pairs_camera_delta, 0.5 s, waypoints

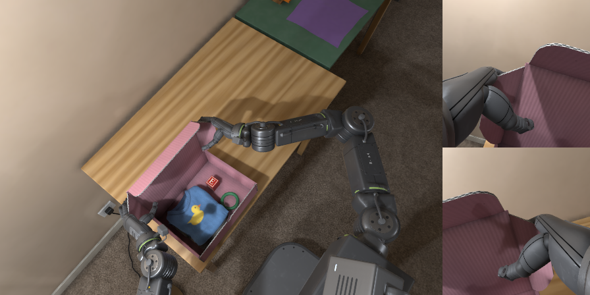R -65 -33 979, -79 47 39, -40 -88 26, 60, tips 13 3 104, 18 76 106, 3 75 105, -10 76 102, -23 77 91. L -227 158 905, 10 -58 81, 98 19 2, 60, tips 13 -3 104, 18 -75 105, 3 -76 105, -10 -76 102, -23 -78 91. Base. Camera 1116, -4 -40 -92

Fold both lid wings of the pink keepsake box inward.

R: position x=+10 y=+11 z=+1 rotation rx=-0.4 ry=-0.1 rz=-0.1 grip=-1 thumb thumb_x=+0 thumb_y=+0 thumb_z=+0 index index_x=-1 index_y=-1 index_z=+0 middle middle_x=+0 middle_y=+0 middle_z=+0 ring ring_x=+0 ring_y=+0 ring_z=+0 little little_x=+0 little_y=+0 little_z=+0 | L: position x=+12 y=+9 z=+1 rotation rx=+0.2 ry=+0.3 rz=+0.0 grip=+1 thumb thumb_x=+0 thumb_y=-1 thumb_z=+0 index index_x=+0 index_y=+0 index_z=+0 middle middle_x=+0 middle_y=+0 middle_z=+0 ring ring_x=+0 ring_y=+0 ring_z=+0 little little_x=+0 little_y=+1 little_z=+0 | base forward=+0 left=+0 turn_left=+0.0
